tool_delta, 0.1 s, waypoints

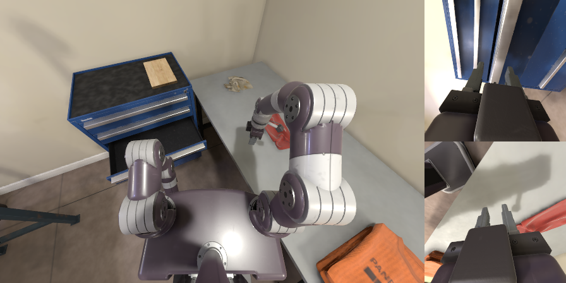R 201 598 394, 1 100 -1, 20 0 98, 30. L -291 812 332, -42 2 91, 1 100 -2, 50. Base. Head 0 57. Camera 1521, 0 84 54, 100 0 0

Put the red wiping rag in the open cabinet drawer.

R500500500500500500500 L500488501500500500500 B500500500 E502499
